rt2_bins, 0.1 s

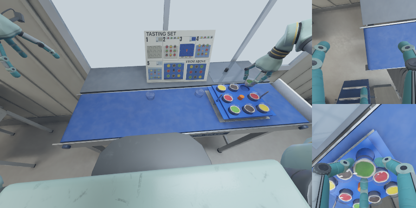R 500 -575 106, -1 0 -100, -93 -37 1, 48, tips 0 -30 146, 28 16 146, -28 17 146. L 520 456 272, 0 0 -100, 39 -92 0, 142, tips 0 82 147, 71 -41 147, -71 -41 147. Base. Camera 98 -7 509, 58 -5 -81, -8 -100 0

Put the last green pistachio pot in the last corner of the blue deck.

0 128 128 126 128 128 128 196 128 128 128 129 128 128 127 129 128 128 128 128 128 128 128 0 128 128 128 128 128 128 128 128 128 128 128 128
